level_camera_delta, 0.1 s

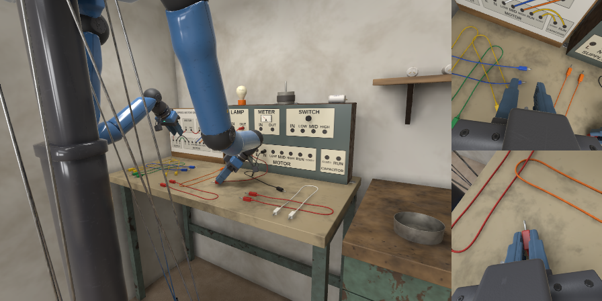R -42 346 1006, -67 74 -1, -1 0 100, 12. L -239 160 1183, 28 74 61, 91 0 -42, 26. Base. Camera 373, -1 22 98, 100 5 0

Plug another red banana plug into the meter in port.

R502468501500504500488 L500500500 B500500500
